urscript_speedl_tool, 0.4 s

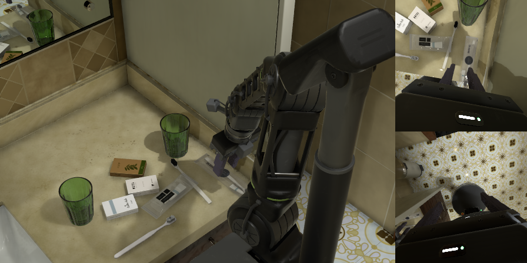R 453 965 920, 0 100 0, 65 0 -76, 110. L 50 1157 1130, -18 96 20, 78 1 62, 36. Camera 2039, -1 68 74, 100 2 0

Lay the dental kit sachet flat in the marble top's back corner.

speedl(in_tool([0.001, -0.001, 0.001, 0.00, 0.00, 0.00]), a=5) # right
rq_move(0) # right
speedl(in_tool([0.016, 0.004, 0.053, -0.01, 0.01, -0.07]), a=5) # left
rq_move(171) # left
